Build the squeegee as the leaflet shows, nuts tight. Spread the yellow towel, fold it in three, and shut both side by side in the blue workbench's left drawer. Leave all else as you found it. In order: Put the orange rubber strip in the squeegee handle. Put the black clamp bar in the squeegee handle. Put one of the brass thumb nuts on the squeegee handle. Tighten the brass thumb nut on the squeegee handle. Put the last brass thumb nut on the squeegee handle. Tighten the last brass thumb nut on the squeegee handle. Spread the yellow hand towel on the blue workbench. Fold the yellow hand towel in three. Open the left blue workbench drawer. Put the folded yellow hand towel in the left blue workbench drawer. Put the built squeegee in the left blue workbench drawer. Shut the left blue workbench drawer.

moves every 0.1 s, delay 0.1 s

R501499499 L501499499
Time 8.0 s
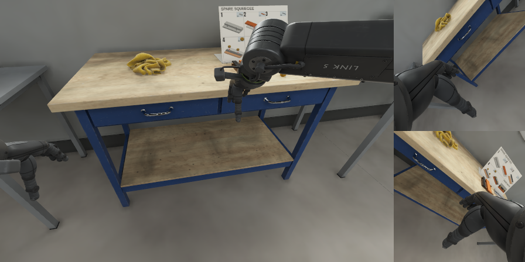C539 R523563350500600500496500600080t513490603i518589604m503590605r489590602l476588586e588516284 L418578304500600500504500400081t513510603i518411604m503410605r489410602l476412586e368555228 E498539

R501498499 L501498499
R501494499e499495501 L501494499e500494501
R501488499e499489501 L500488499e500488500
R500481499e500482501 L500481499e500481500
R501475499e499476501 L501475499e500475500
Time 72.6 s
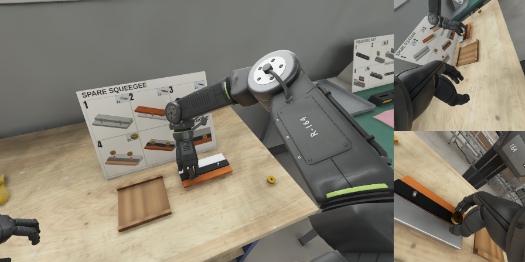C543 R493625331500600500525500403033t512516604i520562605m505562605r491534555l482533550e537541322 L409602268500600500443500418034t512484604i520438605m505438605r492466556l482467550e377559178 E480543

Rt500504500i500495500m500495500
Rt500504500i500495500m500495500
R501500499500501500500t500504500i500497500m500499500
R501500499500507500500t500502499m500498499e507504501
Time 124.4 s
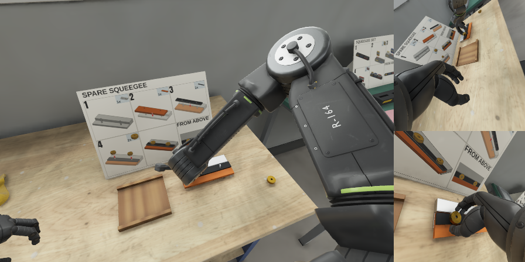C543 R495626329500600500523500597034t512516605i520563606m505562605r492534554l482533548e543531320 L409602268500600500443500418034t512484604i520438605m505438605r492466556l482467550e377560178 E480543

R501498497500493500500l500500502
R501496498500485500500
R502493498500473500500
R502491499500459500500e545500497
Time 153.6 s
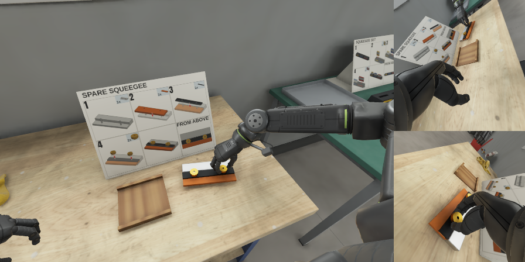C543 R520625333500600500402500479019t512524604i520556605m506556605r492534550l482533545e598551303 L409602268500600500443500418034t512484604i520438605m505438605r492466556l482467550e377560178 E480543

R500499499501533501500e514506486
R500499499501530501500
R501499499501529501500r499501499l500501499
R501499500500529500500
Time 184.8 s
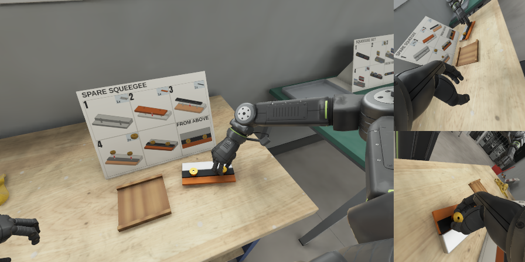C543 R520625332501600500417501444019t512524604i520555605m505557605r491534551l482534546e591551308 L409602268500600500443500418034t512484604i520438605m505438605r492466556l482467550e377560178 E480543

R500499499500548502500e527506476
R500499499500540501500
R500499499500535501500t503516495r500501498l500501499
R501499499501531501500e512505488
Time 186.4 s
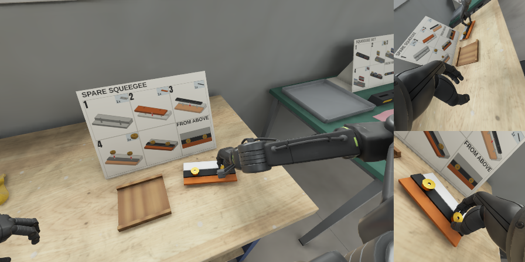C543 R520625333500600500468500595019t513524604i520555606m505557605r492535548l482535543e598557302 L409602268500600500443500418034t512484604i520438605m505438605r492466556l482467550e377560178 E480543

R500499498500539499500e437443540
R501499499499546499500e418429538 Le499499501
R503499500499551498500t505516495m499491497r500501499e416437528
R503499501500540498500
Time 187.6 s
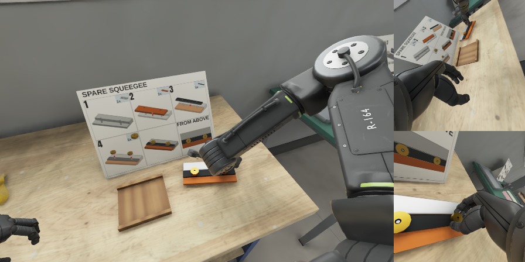C543 R520625332500600500555500584019t515524604i520555605m504556605r492536547l482535543e565534319 L409602268500600500443500418034t512484604i520438605m505438605r492466556l482467550e377560178 E480543

R502499499500497500500t501500500i500501500m500500499
R501497499500489500500t500499500m500501500
R501495499500479500500t500499500i500502500m500502500
R501492500500463500500t500498500i500502500m500502500
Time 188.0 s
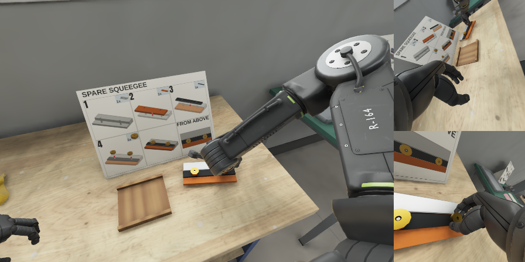C543 R520625332500600500549500587022t515521605i520556606m504557605r492536547l482535543e566533318 L409602268500600500443500418034t512484604i520438605m505438605r492466556l482467550e377560178 E480543

R502491499500449500500t500497500i500503500m500504500e554502479
R502491499500439500500t498495500i500506500m500504500r500500502l500499503e572515469
R502492499500435501500r500498505e577524461
R502495499501433501500m501502501r500499503l500499502e573529456
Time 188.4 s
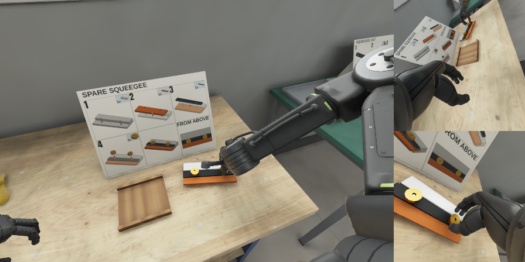C543 R520623332501600499496501600030t514518605i520561606m504561605r492536548l482534545e580534313 L409602268500600500443500418034t512484604i520438605m505438605r492466556l482467550e377560178 E480543

R502497499501433501500t499499500r500498505l501498503e557526459
R501498499501438502500m501501500r500499504l501499503
R501498500501443502500r500499504
R500498501501448503500
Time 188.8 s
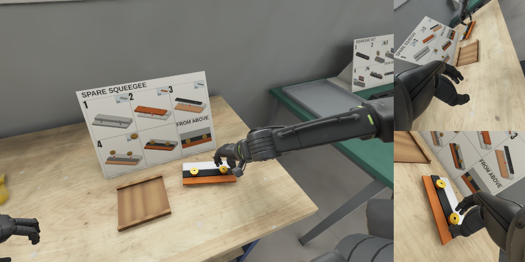C543 R520622332502600498430503571034t513516605i520563606m505562605r492534554l482532548e599541301 L409602268500600500443500418034t512484604i520438605m505438605r492466556l482467550e377560178 E480543

R500498502501451503500l500500501e504507497
R499497503501454502500r500500501l500500501e502514501
R499497502501451502500e496522507
R499498500500445502500e489524514
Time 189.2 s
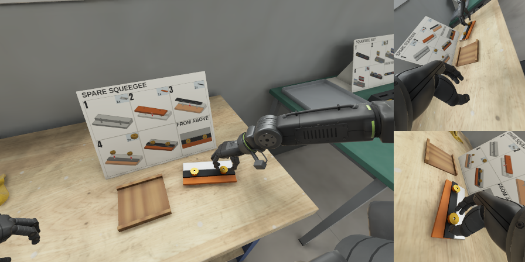C543 R520622333502600500403502524034t513516605i520563606m505563605r492534555l482533550e602544298 L409602268500600500443500418034t512484604i520438605m505438605r492466556l482467550e377560178 E480543

R499498499499438502500
R499497499499434502500
R498497499499432502500
R498498499499432502500e455502534
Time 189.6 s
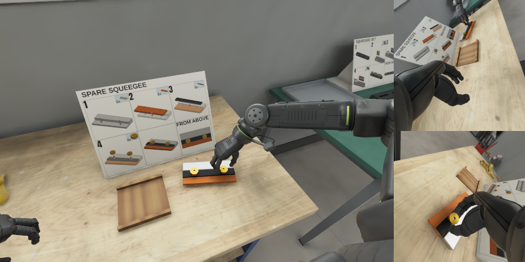C543 R521622333502600501410502457034t513516605i520563606m505563605r492534556l482533550e597550304 L409602268500600500443500418034t512484604i520438605m505438605r492466556l482467550e377560178 E480543

R499501498499432501500
R499504498499433500500e446492531
R499508499500433500500e435475530
R500509500500433499500e425460526
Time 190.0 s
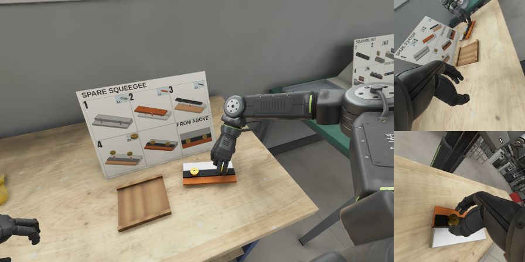C543 R520623332499600500464500407034t513516605i520563606m505563605r492534556l482533550e583551314 L409602268500600500443500418034t512484604i520438605m505438605r492466556l482467550e377560178 E480543

R501507501501442499500e432461518
R503503501501462498500e454473509
hold
hold
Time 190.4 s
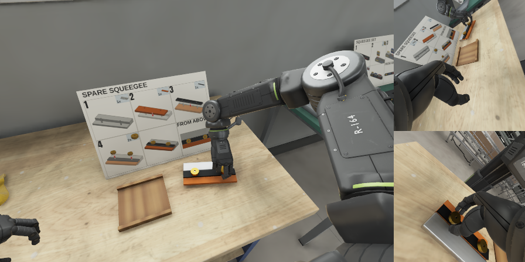C543 R520625332499600499520499402034t513516605i520563606m505563605r492534556l482533550e563540320 L410602268500600500443500418034t512484604i520438605m505438605r492466556l482467550e378560178 E480543

R503500500
hold
Rt500503500i500497500m500498500
R500500500t500506500i500494500m500495500
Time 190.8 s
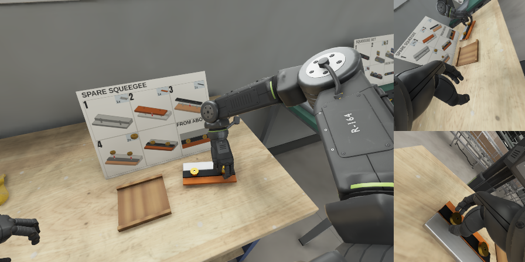C543 R520625332500600500525500403034t513516605i520563606m505563605r492534556l482533550e560539321 L409602268500600500443500418034t512484604i520438605m505438605r492466556l482467550e377560178 E480543

R500500500i500494500
Rt499505500i500494500m500495500
Rt499505500i500494500m500495500
Rt500505500i500499500m500495500
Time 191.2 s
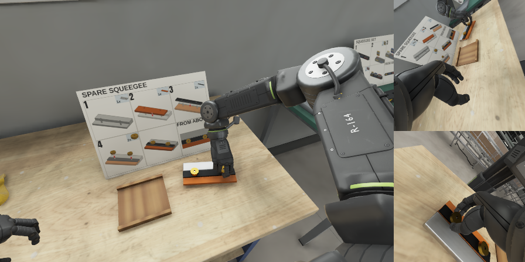C543 R520625333500600500525500403023t513521605i520557606m505558605r492534556l482533550e560539321 L409602268500600500443500418034t512484604i520438605m505438605r492466556l482467550e377560178 E480543

Rt501510497i499493498m500496498r500500499
R501501500t502522492i498488496m499491496r500500498l500500498
R501502500t503525490i498485495m499489495r500500497l501500498
R501504500t502521492i498487496m499490496
R500505500t502522491i498486495m500489495r500500498l501501498
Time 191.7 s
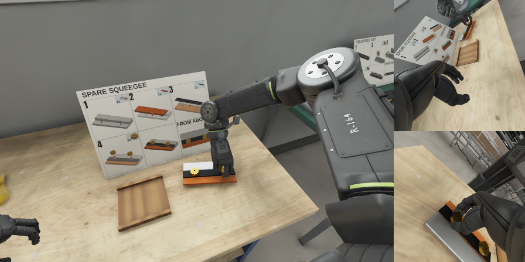C543 R520625333500600500525500403019t514524604i520556606m505556605r492534553l482533548e560539321 L409602268500600500443500418034t512484604i520438605m505438605r492466556l482467550e377560178 E480543

R501505499500505500500t502525490i497485495m500488495r500500498
R501504499500511500500t502528488i497484494m500487494r500500498l500500498
R501504499500522500500t502529487i497484494m500487495r500500498l500500498
R501504499500533500500r500500498e528514495
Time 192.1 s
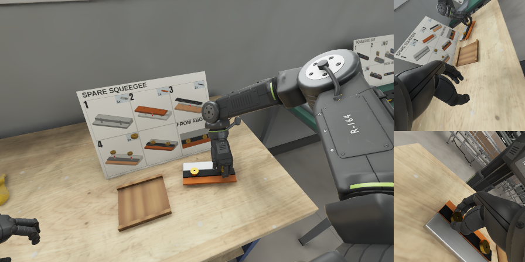C543 R520626333500600500518500402018t514524604i520555605m505556604r492534551l483533546e561540321 L409602268500600500443500418034t512484604i520438605m505438605r492466556l482467550e377560179 E480543

R501504499500540501500r500500498l500500498e536516492
R501503499500544501500e544522488
R501503499500545501500e545523485
R500503500500545500500r500501499l500501499e543523483
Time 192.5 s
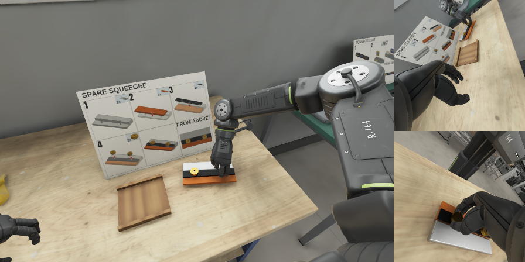C543 R520626333500600500475500403018t514524604i519554605m505555604r492533549l482533544e571544319 L409602268500600500443500418034t512484604i520438605m505438605r492466556l482467550e377560179 E480543

R500503500500545500500e542522480
R500503500500545500500
R500503500500546501500
R500503500500546501500t502529487r499501499l500501499
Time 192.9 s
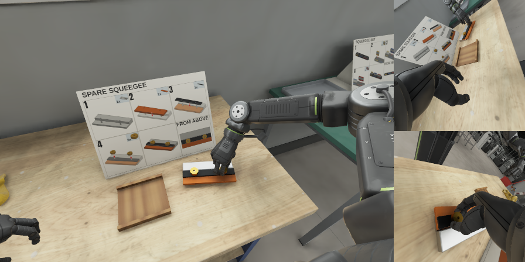C543 R520626333501600500432501427018t514524604i519554605m505555604r492534548l482534543e585550313 L409602268500600500443500418034t512484604i520438605m505438605r492466556l482467550e377560179 E480543

R500503500500545501500
R500502500500544501500
R500502500500542501500e525505479
R500503500500539501500
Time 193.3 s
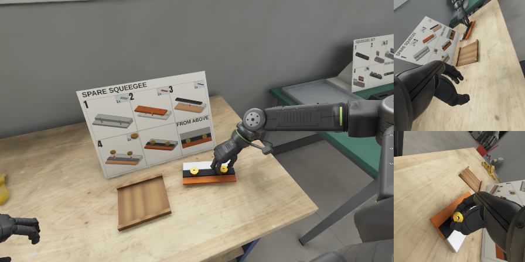C543 R520626333501600500405501469018t513524604i519554605m505555604r491535547l482535542e595551306 L409602269500600500443500418034t512484604i520438605m505438605r492466556l482467550e377560179 E480543

R500503501500534501500e518507484
R500503501500530501500
R501503501500527501500
R501503501500525500500e509505491 Le500499500
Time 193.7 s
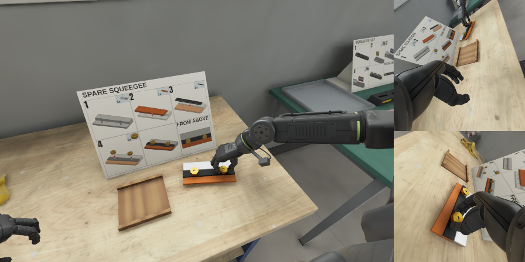C543 R520626333500600500400500506018t513524604i519554605m505555604r491535547l482535542e601552300 L409602269500600500443500418034t512484604i520438605m505438605r492466556l482467550e377560179 E480543

R501503501500523500500
R501503501500523500500
R501503501500523500500
R501503501500524501500
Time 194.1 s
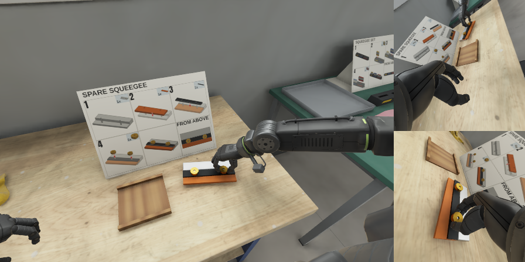C543 R520626333500600500405500532018t513524604i519554605m505555604r491535547l482535542e604553297 L409602269500600500443500418034t512484604i520438605m505438605r492466556l482467550e377560179 E480543

R501503501500526501500t501530487r500501499
R501503501500528500500
R501502501500532500500
R502502501501536500500i499486496
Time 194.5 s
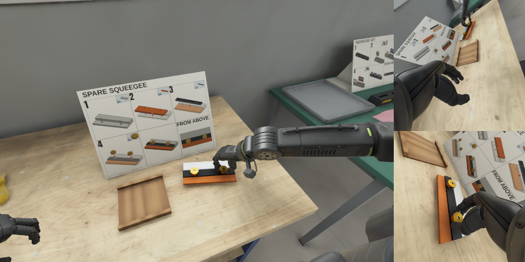C543 R520626333500600500416500554018t512524604i519554605m505556604r491536547l482535542e605555296 L409602269500600500443500418034t512484604i520438605m505438605r492466556l482467550e377559179 E480543

R502502501501540501500
R502503501501543501500
R502503501500545501500e479506521
R502503500500545500500
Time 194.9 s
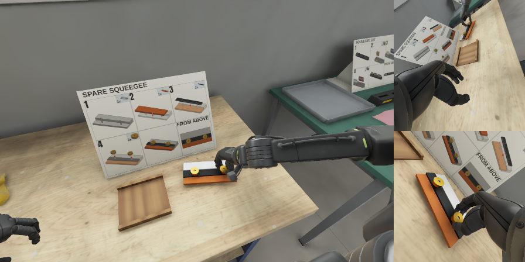C543 R520626333500600500445500584018t510524604i521553605m506556604r491536547l482535542e603557298 L409602269500600500443500418034t512484604i520438605m505438605r492466556l482467550e377559179 E480543

R502503500500541500500t506529487m499486494
R502503500500537499500e473505524
R501503500499532500500e466485528
R502503500499523499500e472478524
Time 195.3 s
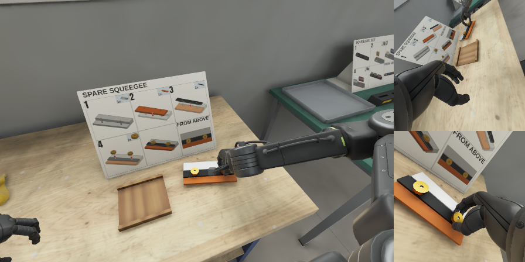C543 R520626333499600500494500600018t510524604i521553605m506556604r491536547l482535542e596559305 L409602268500600500443500418034t512484604i520438605m505438605r492466556l482467550e377559179 E480543

R503503500500513499500
Rt508529487
hold
hold
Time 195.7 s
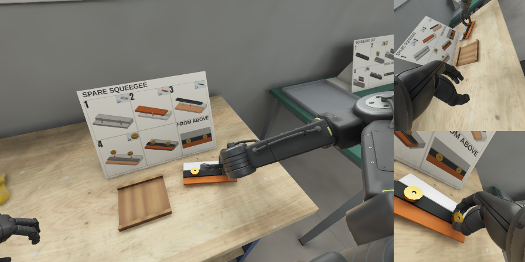C543 R520626333500600501509499600018t511524604i521553605m506556604r491536547l482535542e589554311 L409602268500600500443500418034t512484604i520438605m505438605r492466556l482467550e377559179 E480543

hold
hold
R502503499500491500500t505523492i497490497m499489497
R502503499500482500500t502508498i499496499m499496499
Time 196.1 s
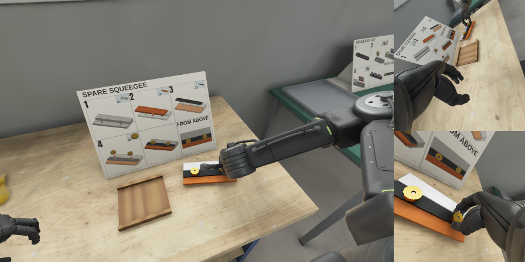C543 R520626333500600501509499600018t512524604i521553605m506556604r491536547l482535542e589553311 L409602268500600500443500418034t512484604i520438605m505438605r492466556l482467550e377560179 E480543

R502501499499483500500t500499500i500501500m500501500
R502500499t499499500i501501500
R502498499t498499500i500501500m501502500
R501497499t499498500i500502500m501503500
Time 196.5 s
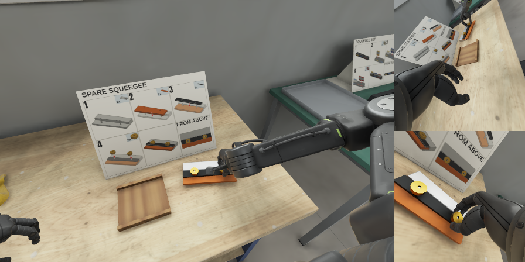C543 R520626333500600500493500600022t513522604i522556605m506557604r491536547l482535542e592553308 L409602268500600500443500418034t512484604i520438605m505438605r492466556l482467550e377559179 E480543

Rt499494499i500506499m500506500r500499501l500500501
R501497499t499493500i499507500m500506501l500499503
Rt500496500i499505500m499504501r500500504l501497504
Rm499500501r500499503l500499504
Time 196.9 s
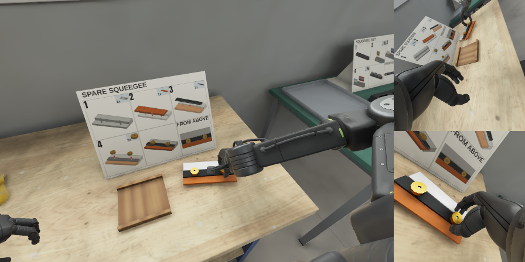C543 R520625332500600500492500600034t512516604i521562605m506563605r492535548l482534544e593553307 L409602268500600500443500418034t512484604i520438605m505438605r492466556l482467550e377560178 E480543

Ri499500500r500499506
Rl500500501
R501500499t500505500i499495500m500495500r500499504l501499503
R501500498m500495500
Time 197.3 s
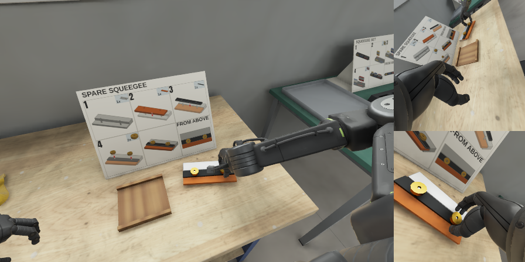C543 R520625332500600500492500600034t512515604i520563605m505563605r492534553l481534547e593553307 L409602268500600500443500418034t512484604i520438605m505438605r492466556l482467550e377560178 E480543

R502499497i500495500m500495500
Rt500503500i500495500m500495500
Rt500503500i500499500m500495500
Rm500500499
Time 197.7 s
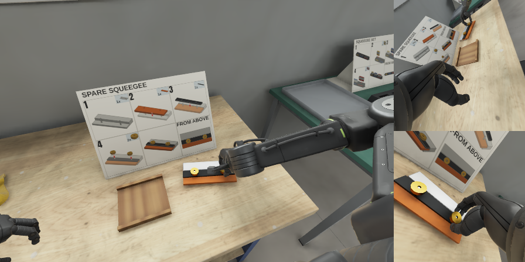C543 R520625332500600500492500600024t513521604i520558606m505557606r492533555l482532550e593553307 L409602268500600500443500418034t512484604i520438605m505438605r492466556l482467550e377560178 E480543

R501500499t500504500
R501502499t501510498i499492498m500493498
R500503499t502521493i498486496m499486495r500500498l500501498
R500504499t503529487i498481493m499482493l501500498
R501504499500503500500i498482494m499484493r500500497
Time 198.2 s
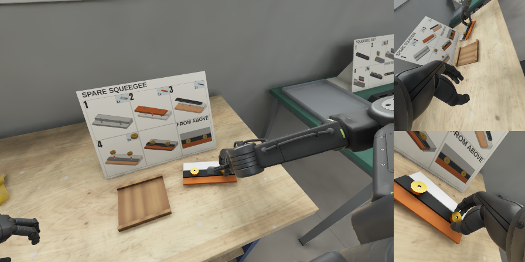C543 R521625332500600500492500600021t513523604i520557605m505556605r492533555l482532550e593553307 L409602268500600500443500418034t512484604i520438605m505438605r492466556l482467550e377560178 E480543

R502504498501508500500t505529487l501500498e493500506
R502503498501516500500r500500498e486499512
R502503498500524500500t507528488r500500498l500500498e469480521 Le499499501
R501503498499530500500e453463527
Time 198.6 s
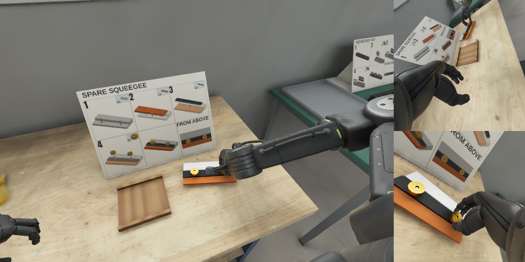C543 R521626332500600501500499600017t510525603i521556605m505554604r492533552l483533547e591553309 L409602268500600500443500418034t512484604i520438605m505438605r492466556l482467550e377560179 E480543

R501503498499533500500i497482494r500500498l500500498e442454527
R501502499499529499500e447459521
R501502499500519499500t507527488i496482494r500500498 Le500501500
hold
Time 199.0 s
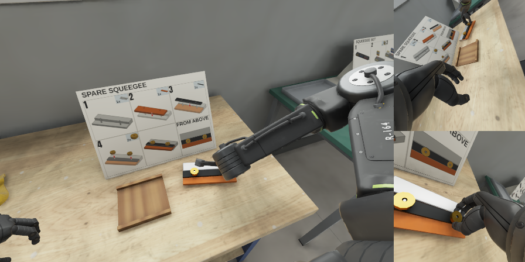C543 R521626332499600500532500595017t510525603i522556605m504554604r492533550l482533545e577541316 L409602268500600500443500418034t512484604i520438605m505438605r492466556l482467550e377559178 E480543

hold
Rt509527488r500501499l500501499
hold
hold
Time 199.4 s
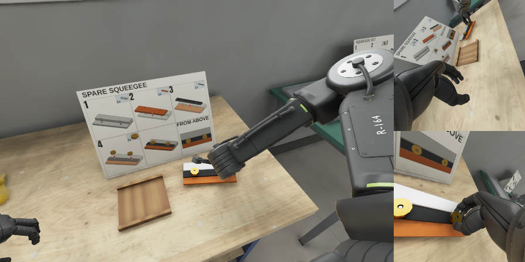C543 R521626332500600501539499592017t509525603i520556605m504554604r492533549l482533544e572538317 L409602268500600500443500418034t512484604i520438605m505438605r492466556l482467550e377559178 E480543

R501502498499491500500t505515495i498491497m500492497
R501502498499483500500t499500500i500499500m500499500r500499500l500499501e511497495
R502501498500483500500t500499500i500501500m500501500
R502500499500489500500t499499500i500501500m500502500
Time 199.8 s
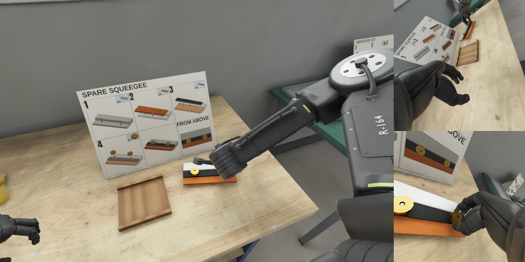C543 R521626332500600500532500595019t510524603i520557605m504555604r492534548l482534543e574538316 L409602268500600500443500418034t512484604i520438605m505438605r492466556l482467550e377559178 E480543

R501498499t500498500i500502500m500502500
R500496499t500497500i500502500m500503500
Rt501493500i500506499m500506500r500500502l501500501
Rt502494501i500505500m501505501r500501504l500500503
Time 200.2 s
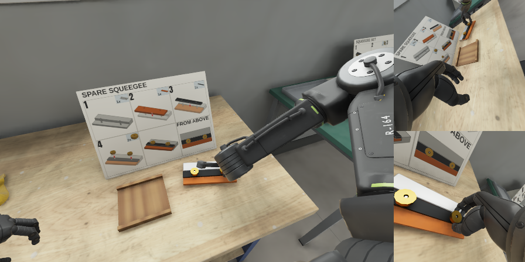C543 R521626332500600500523500597023t510522604i520559606m504557604r492533548l482533544e576537315 L409602268500600500443500418034t512484604i520438605m505438605r492466556l482467550e377559178 E480543

Rt502496501i500502500
Rt502498501r500500503l500501503
Rl500500503
Rm500501500r500500502
